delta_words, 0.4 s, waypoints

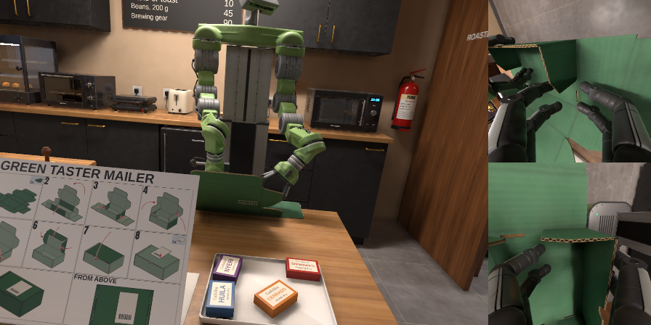R -82 436 1061, 0 97 24, 6 -24 97, 73, tips 19 -44 146, 18 45 147, -18 45 146, -18 -40 146. L 109 415 1009, -61 79 -11, 79 59 -16, 37, tips 19 23 145, 18 -30 145, -18 -19 144, -18 20 144. Base. Camera 1243, 2 28 96, 100 -8 0

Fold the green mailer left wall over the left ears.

R down 11 away 7 tipaway 2 tipright 1 open 3t500498501i500500500m500500500r500496501 L right 28 up 12 near 29 tipnear 16 ccw 1 tipright 1 open 7t500507502i500500501m500490502r500510502 B500500500
